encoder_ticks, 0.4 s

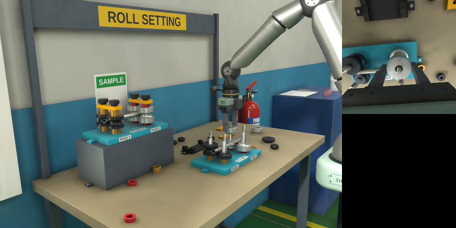R joints 93 19 12 115 -6 46 13, 97 -440 968, 0 0 -100, -100 0 0, 58. Torso joints 519. Base. Camera 1135 193 1272, -72 -66 -20, -67 74 -3
3102,2269,2182,3360,1984,2569,2191,58,519,0,0,2048

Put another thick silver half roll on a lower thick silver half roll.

3093,2300,2173,3375,1976,2523,2197,48,519,0,0,2048
